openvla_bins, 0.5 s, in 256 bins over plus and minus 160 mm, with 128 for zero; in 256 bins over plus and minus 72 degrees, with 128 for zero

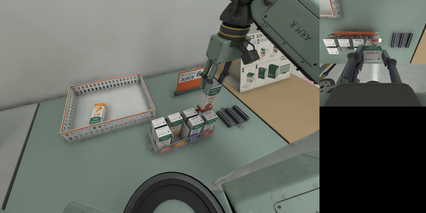R 176 -74 422, 0 67 74, 93 -27 24, 47. Base. Head 15 48. Camera 1323, 0 -67 -74

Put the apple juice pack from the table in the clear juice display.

128 174 179 128 128 128 93 128 128 128 128 128
